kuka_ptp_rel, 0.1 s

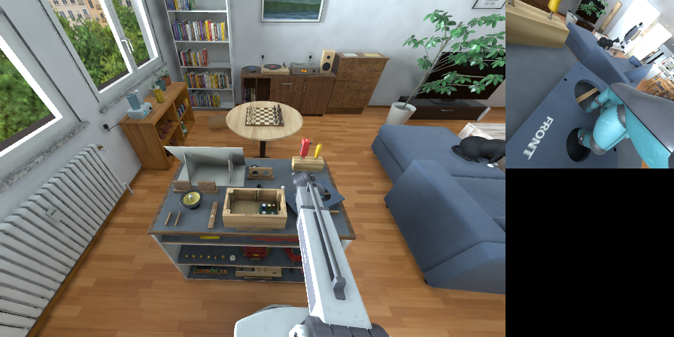R joints 4 77 107 -38 -63 77, 677 -140 61, 1 -1 -100, 38 -93 1, 14, tips 15 24 121, 19 73 124, 7 33 71, -8 29 65, -17 31 56. Torso joints 694. Base. Camera 36 173 879, 73 2 -69, 2 -100 0

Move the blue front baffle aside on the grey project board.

GRIP(26.5)
SET_thumb({thumb_x 0.0, thumb_y 1.4, thumb_z 0.9})
SET_index({index_x -1.0, index_y -1.0, index_z 1.0})
SET_ring({ring_x -0.8, ring_y 2.0, ring_z 6.6})
SET_little({little_x -0.2, little_y 1.0, little_z 4.4})
